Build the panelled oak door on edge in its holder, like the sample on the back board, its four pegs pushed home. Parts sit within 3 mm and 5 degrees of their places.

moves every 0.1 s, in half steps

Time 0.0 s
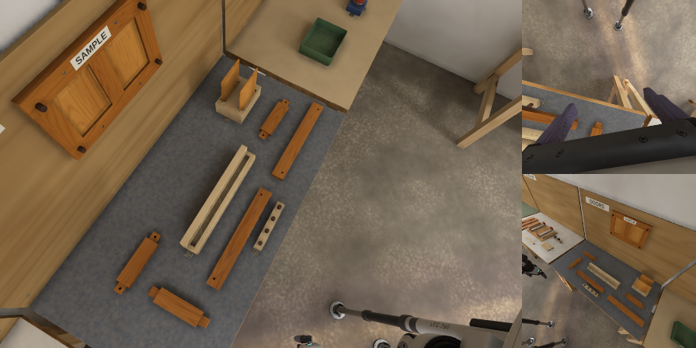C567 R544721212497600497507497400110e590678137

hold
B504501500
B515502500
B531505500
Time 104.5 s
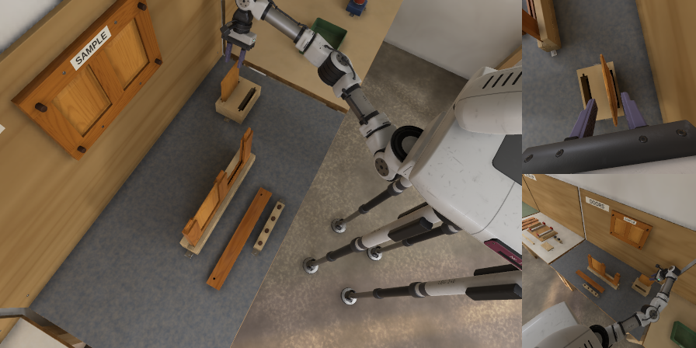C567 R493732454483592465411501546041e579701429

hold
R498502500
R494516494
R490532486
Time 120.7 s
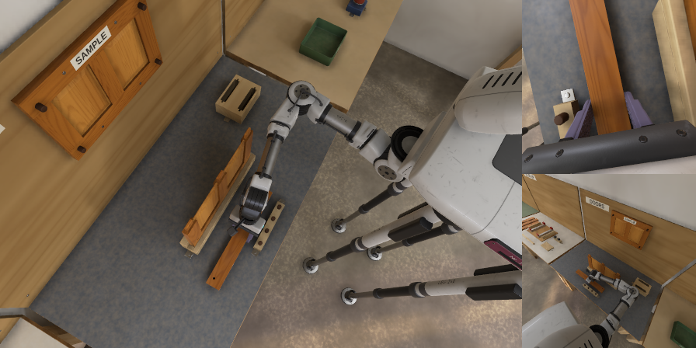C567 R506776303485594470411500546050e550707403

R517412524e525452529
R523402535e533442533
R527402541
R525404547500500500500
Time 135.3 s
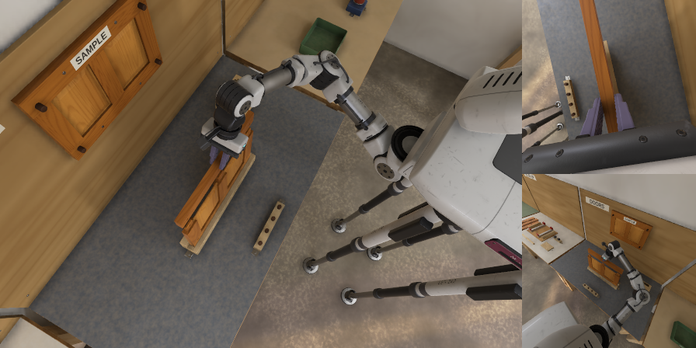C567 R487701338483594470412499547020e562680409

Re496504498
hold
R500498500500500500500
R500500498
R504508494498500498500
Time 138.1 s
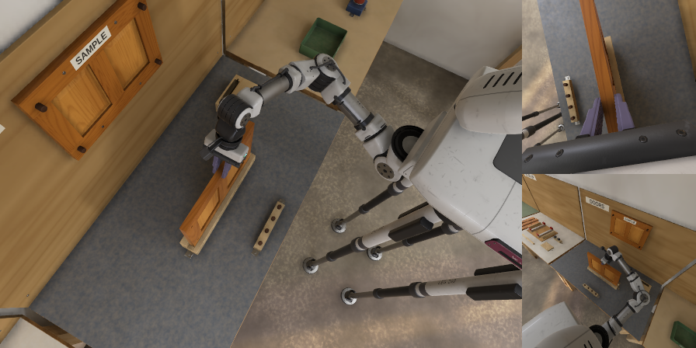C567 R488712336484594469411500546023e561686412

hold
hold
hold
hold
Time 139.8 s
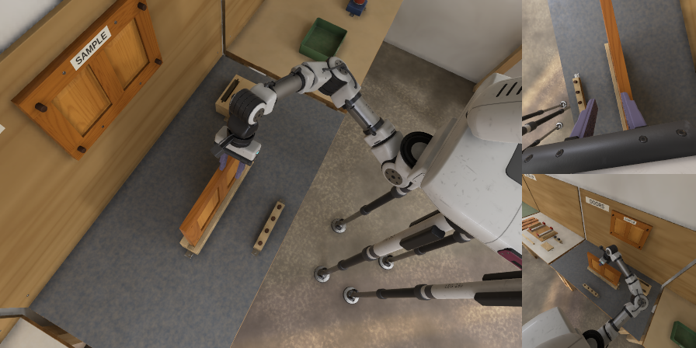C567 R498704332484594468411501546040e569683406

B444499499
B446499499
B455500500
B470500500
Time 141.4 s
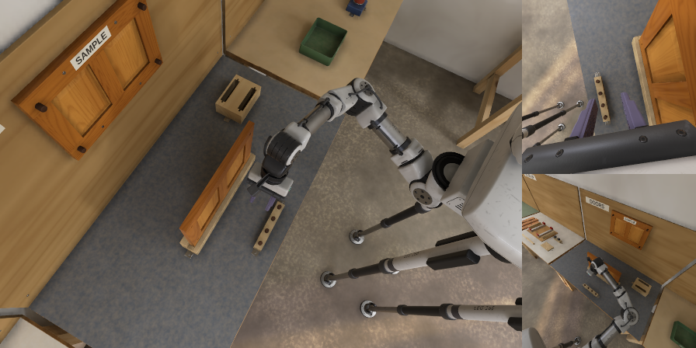C567 R519719314484594469411500546036e589689393

R519600466500496500500
R519602466
R519602466500498500500e492550504
R519602466500498500500e492542500
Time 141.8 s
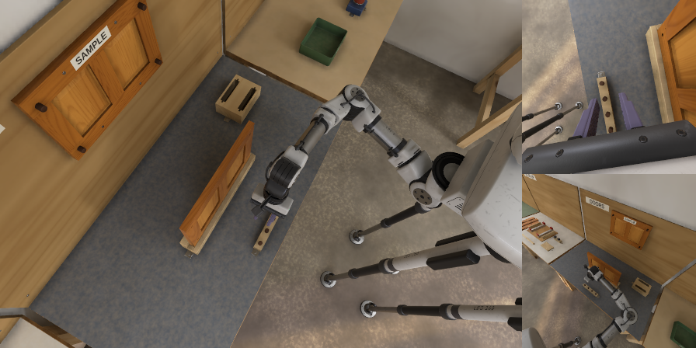C567 R522740307485594469410500544034e588699395

R517602466500496500500e490540496
R515600468
R511594470500498500500
R507576474500498500500
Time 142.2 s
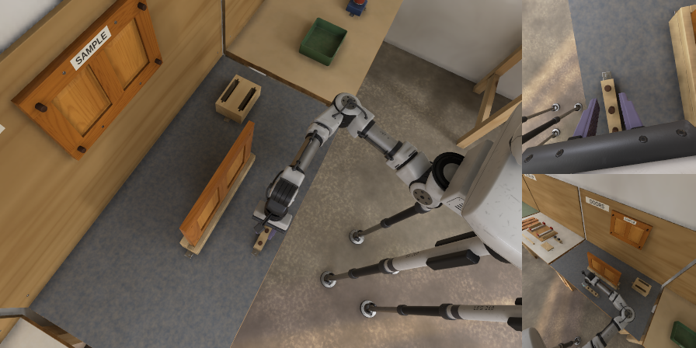C567 R525760300486594469409500542034e585708394

R502554480500498500500
R500526490e494506496
R500510498
hold
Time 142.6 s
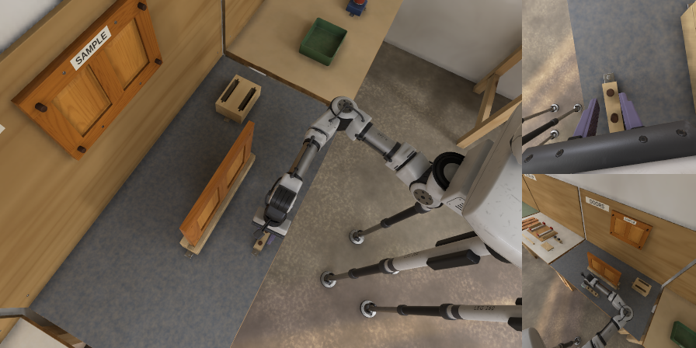C567 R525765299486594468409500542034e584711392

hold
hold
R500498500
hold
R498498500
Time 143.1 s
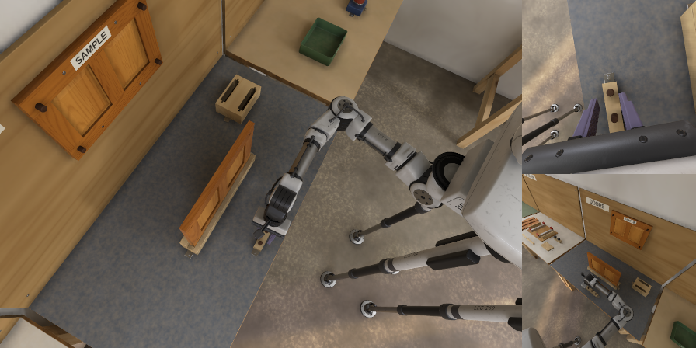C567 R525765299486594468409500542034e584711392

hold
R500498500
hold
hold
R498514498
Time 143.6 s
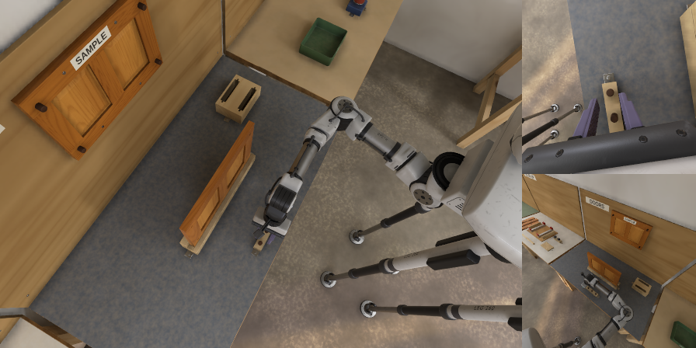C567 R525765299486594468409500542034e584711392

R494526494
R492532492
R494530492
R496528492
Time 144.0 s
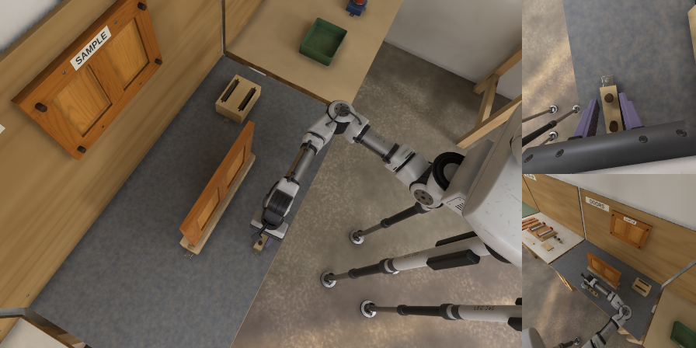C567 R524771297486594468409500542034e583714391

R498522494
R498512496
hold
R500500500
R500500502500500500466
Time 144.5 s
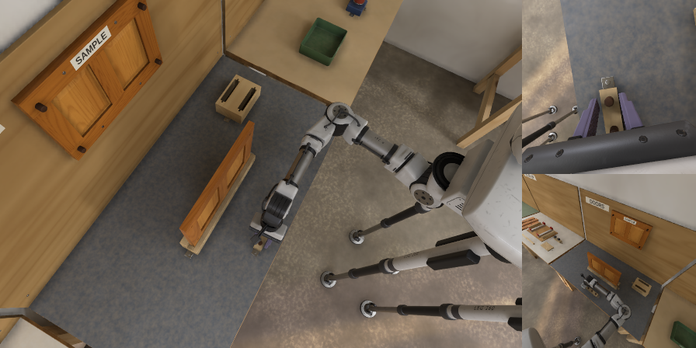C567 R523774296486594468409500542034e582716390

hold
R500500500
hold
hold
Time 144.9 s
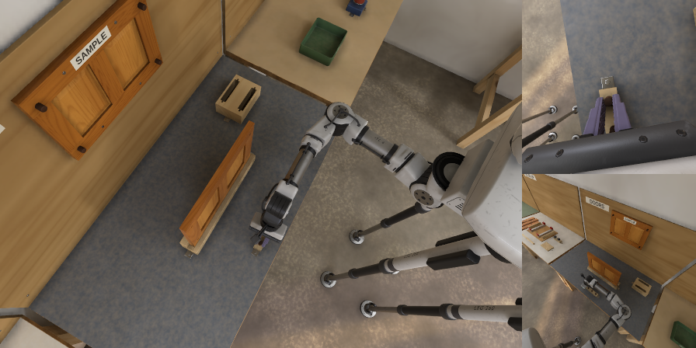C567 R523774296486594468409500542014e582716390

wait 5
R500502500
hold
hold
R500482500
R498464500502498502500e500474502
R492452502506494508500e496462498
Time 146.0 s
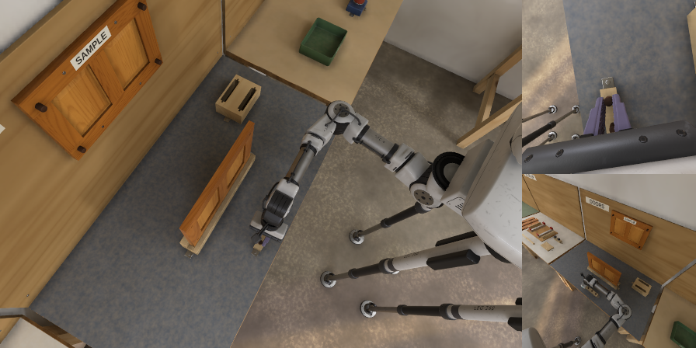C567 R523769296485594469409499541014e582714390

R484454504510488516500e496460496
R476464507514484522500
R472474507517482526500
R466484507519482528500
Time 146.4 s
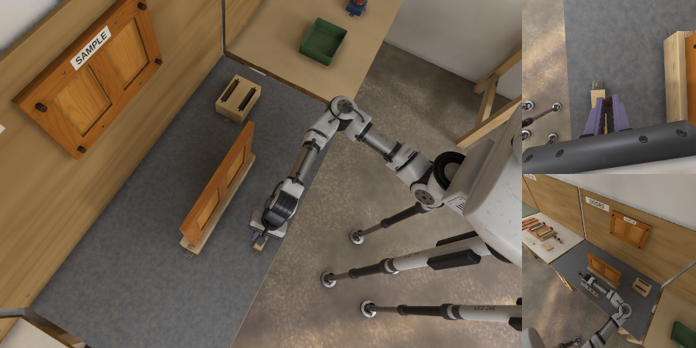C567 R518762298473593476406480529014e582707389

R462486507519480526500
R462486507521480526500
R460488505521482526500
R460490503523482525500e488472480
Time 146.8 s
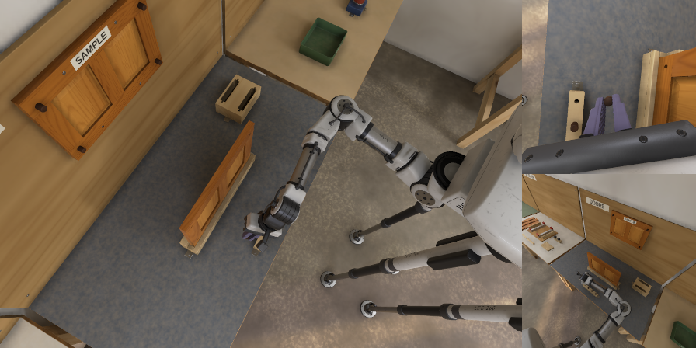C567 R510759299458590485409459512014e580702387

R458492503526482523500e487472476
R458492503526482523500e487470474
R460494501526482523500
R460496499528484523500
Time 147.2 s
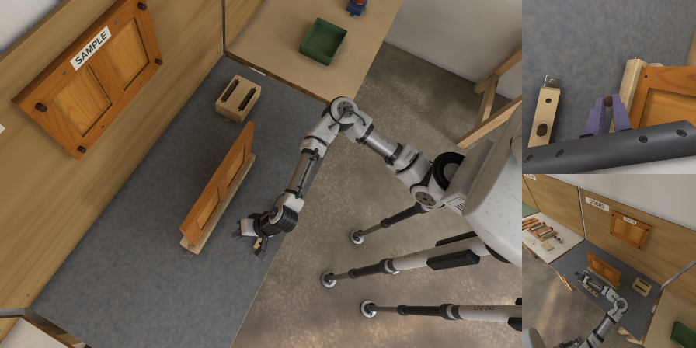C567 R502758299445584495417445491014e577696382

R460498499528484523500
R460500497528484521500
R462502497530486519500
R462502495532486519500
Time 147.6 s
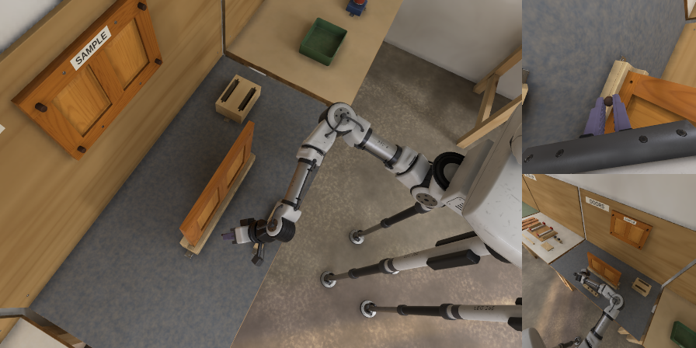C567 R493758299434575505428438471014e573694375

R464504495532486519500e481486458
R466508493532488519500
R468508493532488517500
R470510491534490515500
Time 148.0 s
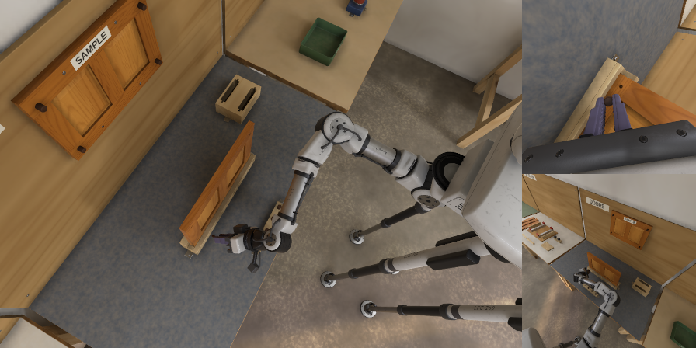C567 R486760297424563514439438450014e570692366

R472512491534490515500
R476514489534490515500
R478514490536492515500
R482514490536494513500e483504444
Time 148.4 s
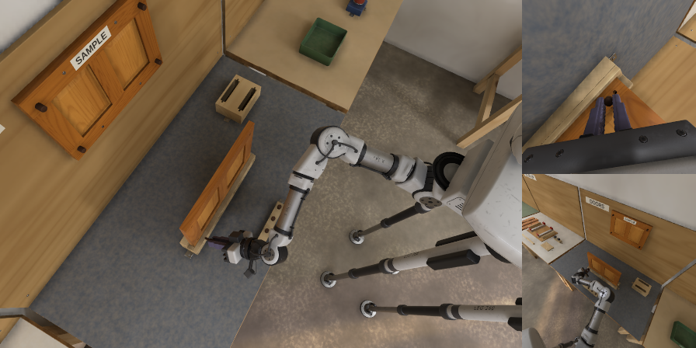C567 R481762295417550524449447432014e566694356

R484514490536494513500e485504444
R486512494536494513500
R490512496532496511500
R494510498526498507500
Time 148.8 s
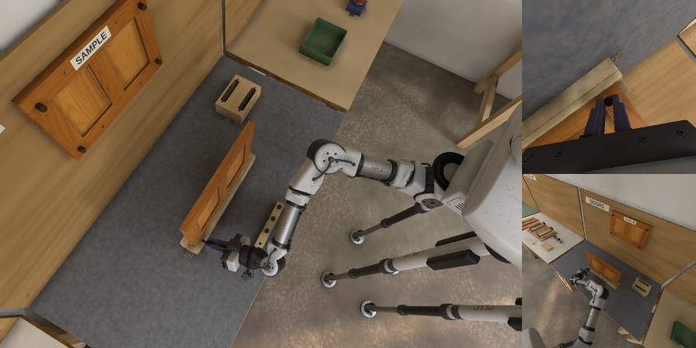C567 R479765294412536531455461419014e563695346

R496506498520500504500
hold
R500502500502500502500
hold
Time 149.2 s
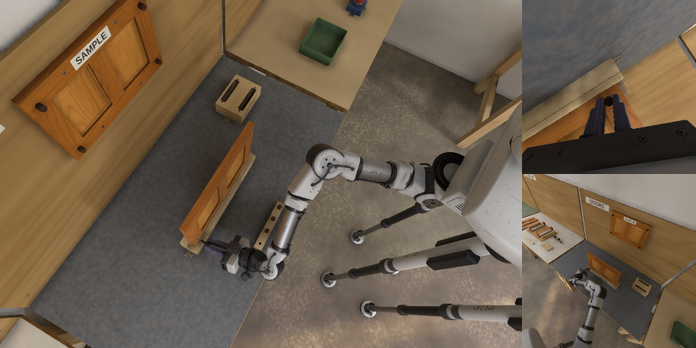C567 R478766293412533534456466417014e562697342

hold
R494498502
R488498504
R486498506500500502500
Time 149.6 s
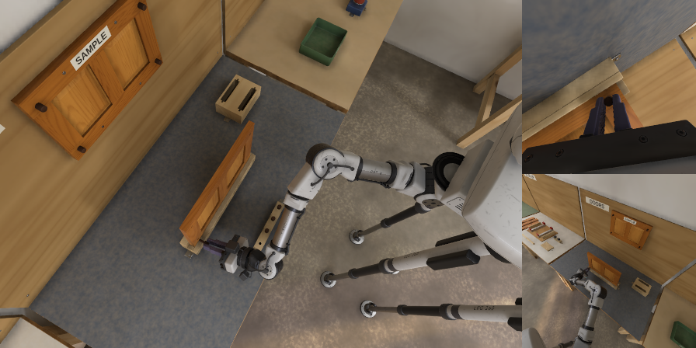C567 R477765294412533534456466417014e562697342

R488500506
R490500506
R490500506
hold
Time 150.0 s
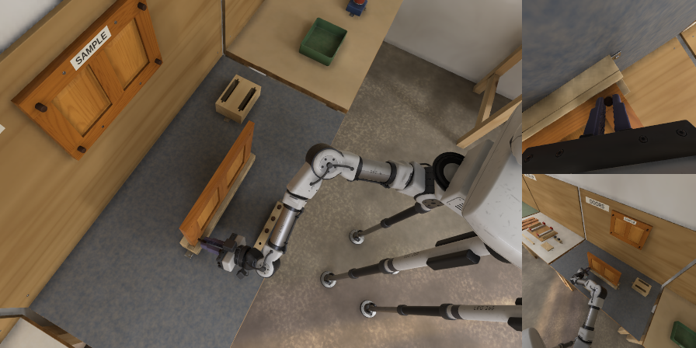C567 R475765295411532533456465417014e562698343

R496500502
hold
hold
R494500504
R488500506
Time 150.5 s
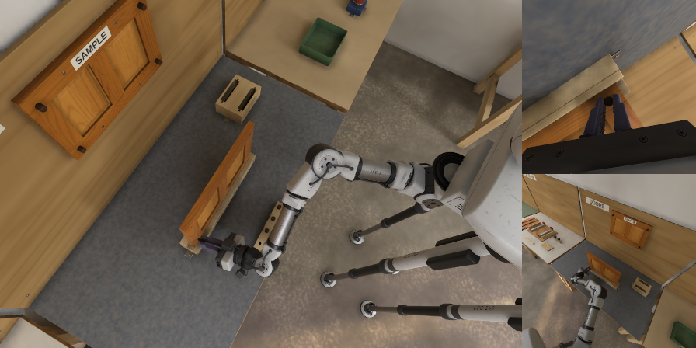C567 R474765296411532534456465417014e562698343

R484500508
R486500508
R490500506
hold
hold
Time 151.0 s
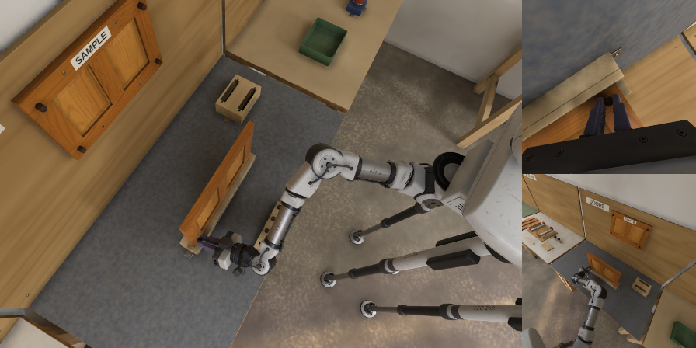C567 R472765297411532533456465417014e562698343

R496500502500500500516
hold
hold
hold
hold
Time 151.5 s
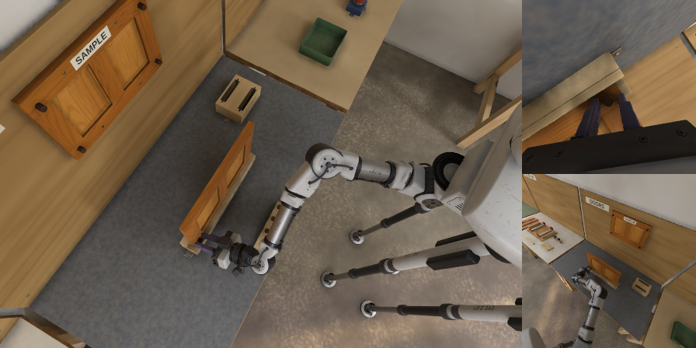C567 R471765297411532533456465417030e562698343

hold
hold
hold
R518500490e500492494
R536498483496502500500e502484496
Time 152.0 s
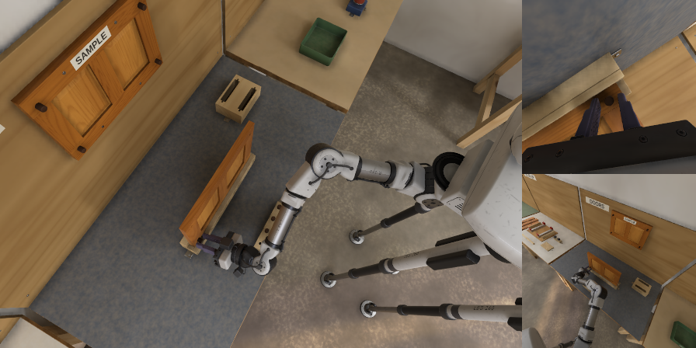C567 R473765296411532533456465417030e562698343

R540494487484502498500
R534490501470504493504
R528486517462506491500
R527484525462506491500
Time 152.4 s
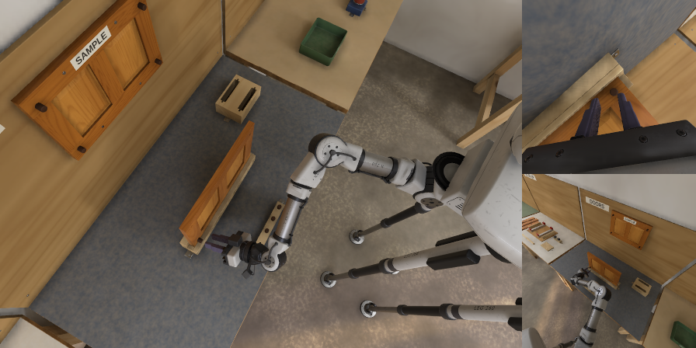C567 R480763297414543528452451428030e564694350

R529484529462508491500
R531484531462510491500
R535484535462510489500e530484571
R537486537462510489500e534484571
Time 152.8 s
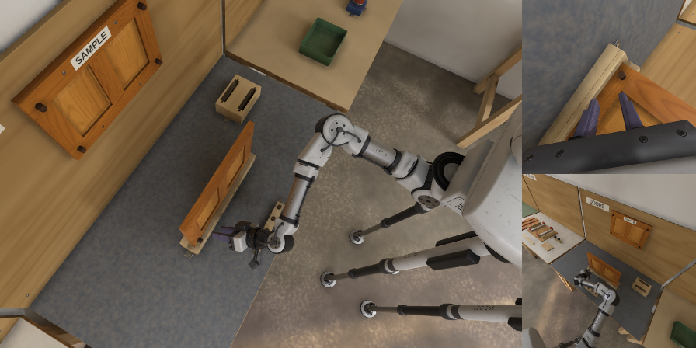C567 R487760304419555520444437446034e569691365

R541488537462512487500
R543488537464512487500
R545490537464514487500
R547492537464514485500
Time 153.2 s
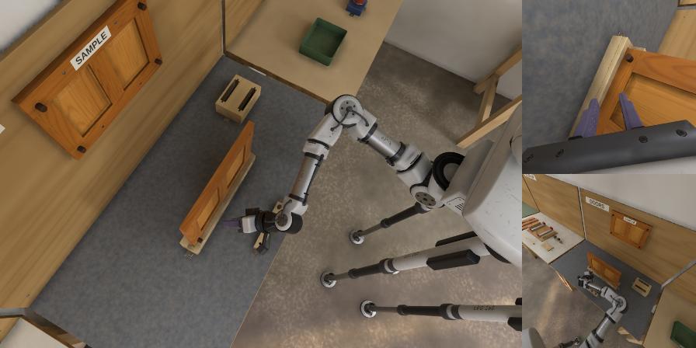C567 R495757310425565513435432466034e577690380

R549492537466516483500e547500563
R551494535468516483500e549500559
R551496533468518483500e549506557
R553498533468518483500e551512555
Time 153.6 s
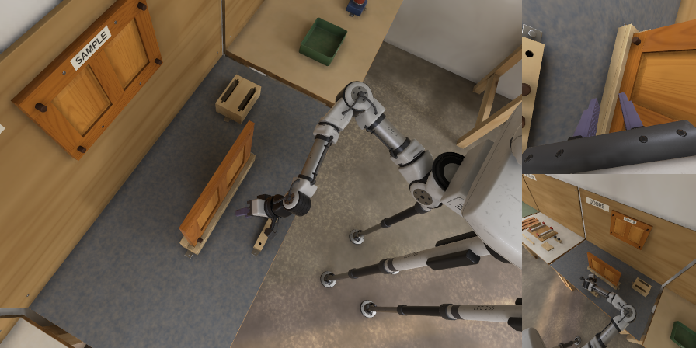C567 R507756319436577503423436494034e587691393

R553498533468520483500e551512551
R555502531470520481500
R555502529470520479500
R555504527472520479500
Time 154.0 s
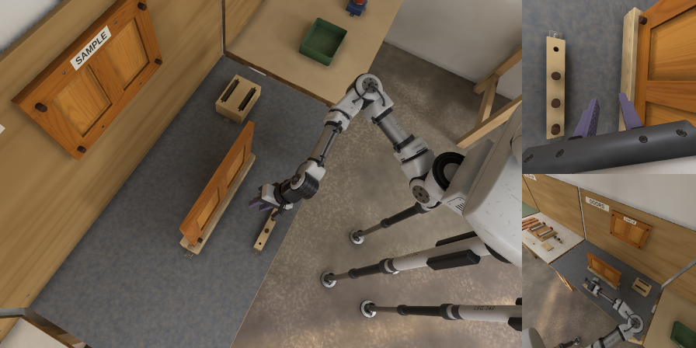C567 R518756325446584494416448518034e598694403

R557506525472520479500
R557510523474522477500e547520533
R556514521474522477500e545520529
R554514517474522477500e543520525
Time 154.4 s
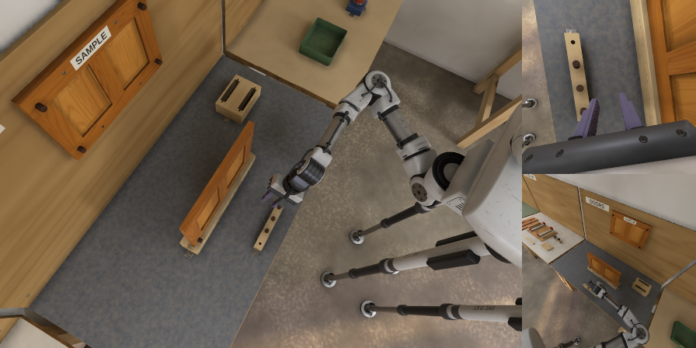C567 R530758330458590485414467539034e608699410

R552518513477522475500
R548522509479522474500
R542524505481522474500
R536526501483522476500
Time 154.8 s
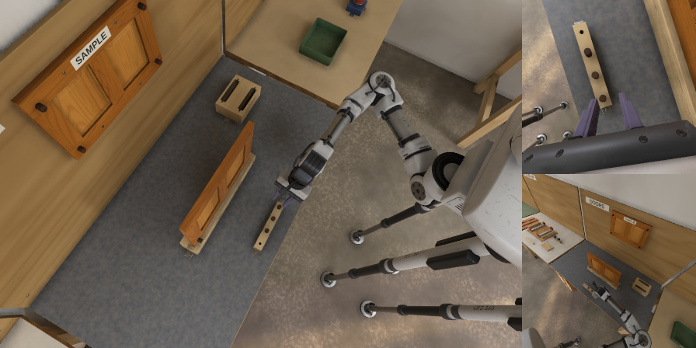C567 R540763332472593477418489556034e615704414

R526522499486518482500
R516516496490512486500
R508508498494506492500
hold
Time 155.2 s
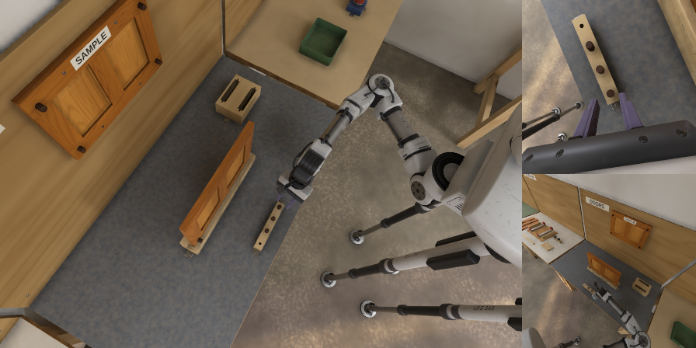C567 R543765331478594473422500563034e616708415

hold
R500500500
R500502500
R496512498
R494524496e488504494
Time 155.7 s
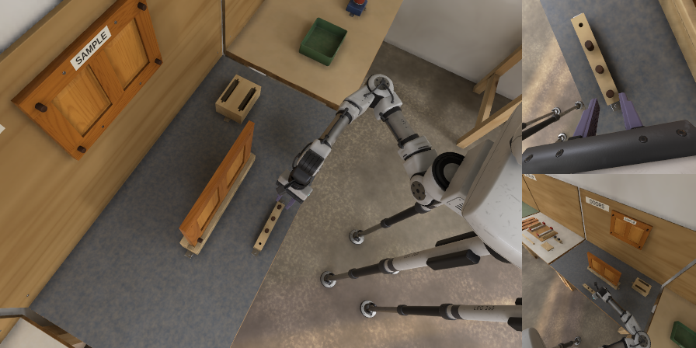C567 R542767331478594473422500563034e616708415

R492530496502500500500
R492530494
R494526494
R494520496
